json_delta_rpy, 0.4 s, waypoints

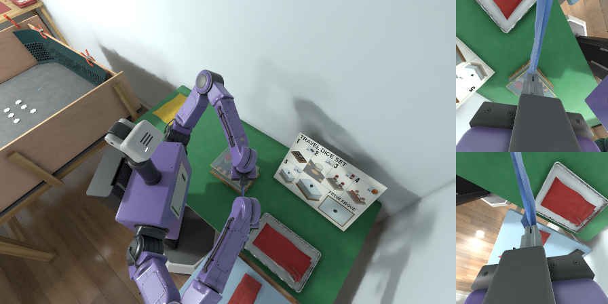R 402 -116 253, 0 0 -100, 100 9 0, 2. L 383 70 251, -1 0 -100, -99 -11 1, 2. Base. Camera 402 -340 1146, -9 53 -84, 99 11 -4

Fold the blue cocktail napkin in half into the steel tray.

{"right": {"position": {"x": 6.4, "y": 0.2, "z": -1.1}, "rotation": {"roll": 0.5, "pitch": -0.8, "yaw": 1.0}}, "left": {"position": {"x": 3.6, "y": 0.6, "z": -1.1}, "rotation": {"roll": -0.1, "pitch": -0.7, "yaw": 1.0}}}
